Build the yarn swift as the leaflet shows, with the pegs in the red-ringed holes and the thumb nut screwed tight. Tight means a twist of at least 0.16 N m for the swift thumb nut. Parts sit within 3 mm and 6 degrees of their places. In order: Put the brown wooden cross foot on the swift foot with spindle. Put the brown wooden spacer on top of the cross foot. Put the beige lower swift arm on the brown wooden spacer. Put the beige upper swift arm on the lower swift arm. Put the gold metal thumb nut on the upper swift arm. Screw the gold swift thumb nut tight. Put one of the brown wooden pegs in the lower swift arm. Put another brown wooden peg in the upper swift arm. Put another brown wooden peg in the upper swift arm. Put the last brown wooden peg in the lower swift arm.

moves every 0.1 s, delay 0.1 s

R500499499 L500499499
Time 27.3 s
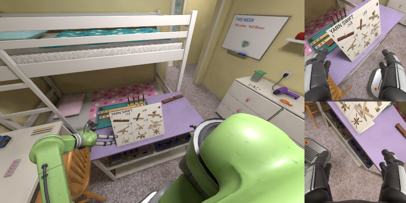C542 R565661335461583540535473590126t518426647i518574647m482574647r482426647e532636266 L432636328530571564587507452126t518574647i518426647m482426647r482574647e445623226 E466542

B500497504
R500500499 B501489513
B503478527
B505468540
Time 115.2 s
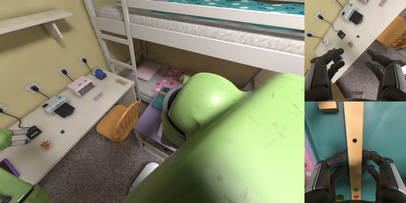C552 R567705411500600500450500414030t518477647i518523646m482523646r482477647e544616341 L360608285456582537590538523056t518536646i518464646m482464646r482536646e431608224 E450552

Rt500512496i500481494m500481494r500518494
Rt500524489i500465483m500465483r500535483
Rt500532483i500456473m500456473r500545473
Rt500530484i500458475m500457475r500543474
Rm500458475
R500496499t500529485r500542475
R500491499i500457474m500457474r500542474
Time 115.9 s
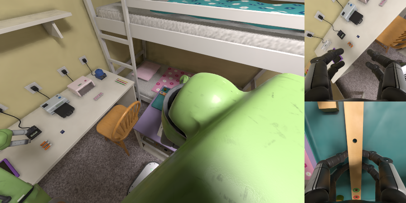C552 R567705411500600500450500413025t518480645i518521646m482521646r482480646e544616341 L360608285456582537590538523056t518536646i518464646m482464646r482536646e431608224 E450552

R500484499
R500477498
R500470498
R500463498
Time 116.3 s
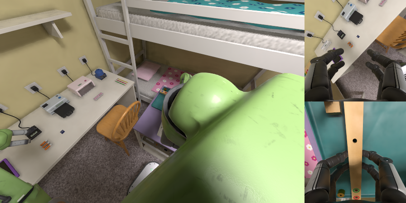C552 R567696411500600501450500414025t518480645i518521646m482521646r482480646e543618338 L360608285456582536590538523056t518536646i518464646m482464646r482536646e431608224 E450552

R500464499
R500473499
R500483499
hold
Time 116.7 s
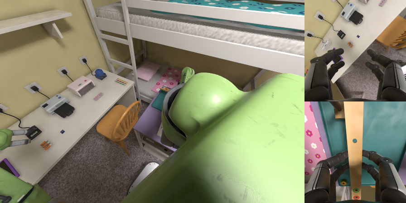C552 R567685411500600501450501413025t518480645i518521646m482521646r482480646e543616338 L360608285456582537590538523056t518536646i518464646m482464646r482536646e431608224 E450552

hold
hold
hold
R499490496
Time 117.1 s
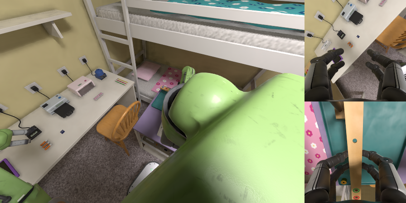C552 R567685411499600500450500413025t518480645i518521646m482521646r482480646e543616338 L360608285456582537590538523056t518536646i518464646m482464646r482536646e431608224 E450552

R497479495499500499500
R494464494
R492452493
R491446494
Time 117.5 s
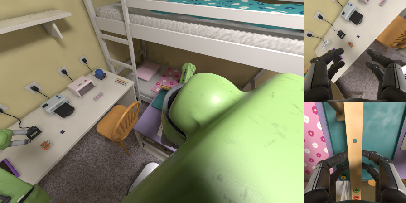C552 R565672409500600500450500414025t518480645i518521646m482521646r482480645e541613335 L360608285456582536590538523056t518536646i518464646m482464646r482536646e431608224 E450552

R490447496
R492459498499501501500
R494473498
R497486498e499495501
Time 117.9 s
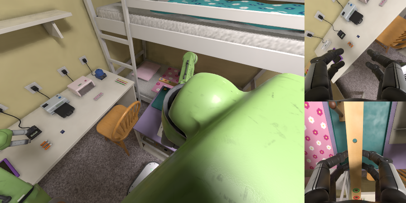C552 R562656409500600500449500414025t518480645i518521646m482521646r482480645e540607336 L360608285456582537590538523056t518536646i518464646m482464646r482536646e431608225 E450552

R499494499500500500500
hold
hold
hold
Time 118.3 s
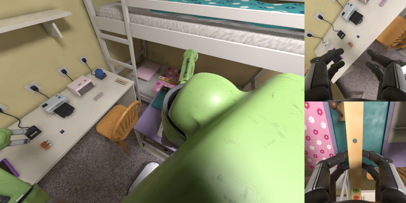C552 R561653409500600500449500414025t518480645i518521646m482521646r482480645e540605336 L360607285456582537590538523056t518536646i518464646m482464646r482536646e431607224 E450552

B492498496
B479495489
B464492481
B453490475
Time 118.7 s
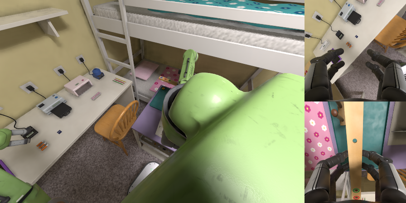C552 R563653408500600500449500414025t518480645i518521646m482521646r482480645e541605335 L361608284457583536590537523056t518536646i518464646m482464646r482536646e433607223 E450552

B445489471
B442488469
B443488469
B448490472
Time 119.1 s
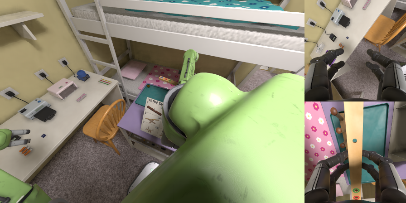C552 R561653408499600500449500414025t518480645i518521646m482521646r482480645e535606337 L360606285456582537589538523056t518536646i518464646m482464646r482536646e427607225 E450552

B459492478
B472494485
B486497493
B491497495
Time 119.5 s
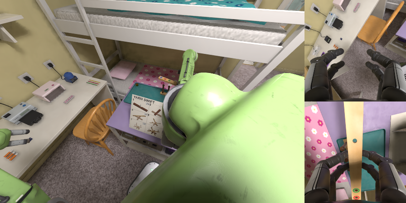C552 R560653409499600501449500414025t518480645i518521646m482521646r482480645e537606337 L359606285455582537589538523056t518536646i518464646m482464646r482536646e428607226 E450552

B484494490
B470490482
B456486476
B447483471
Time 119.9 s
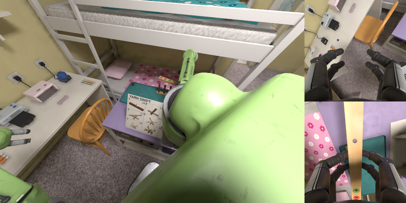C552 R564653408501600500449500414025t518480645i518521646m482521646r482480645e542605335 L361609284457583536590537523056t518536646i518464646m482464646r482536646e434607223 E450552

B442482468
B443482468
B449484472
B458487477
